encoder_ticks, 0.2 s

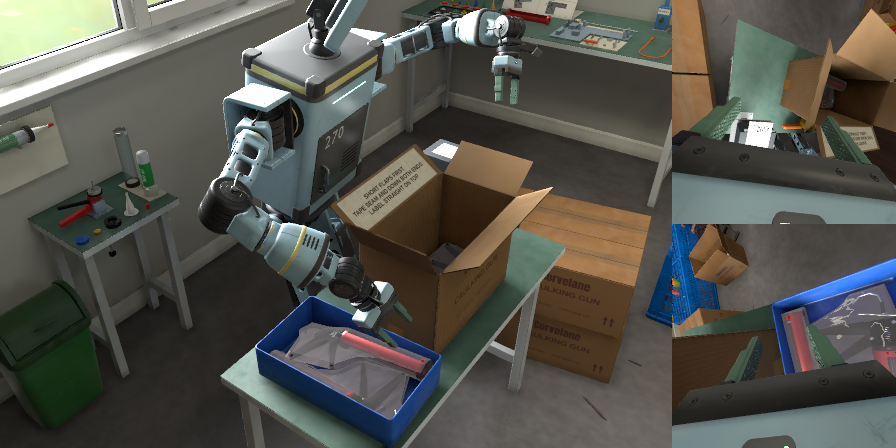R joints 100 71 -120 96 -80 25 23, 492 -400 200, 47 34 -82, -3 -92 -40, 62. L joints 101 81 -74 105 -68 83 23, 424 395 460, 22 -42 -88, -10 -91 41, 110. Torso joints 504. Base. Camera 1005 -1401 1293, -46 68 -57, 84 54 -3
3187,2861,678,3144,1138,2332,2308,62,3198,2971,1211,3241,1269,2994,2311,110,504,0,0,2048

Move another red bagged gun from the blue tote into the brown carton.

3015,2824,796,3047,1383,2262,2043,62,3198,2972,1211,3242,1269,2994,2311,110,504,0,0,2048
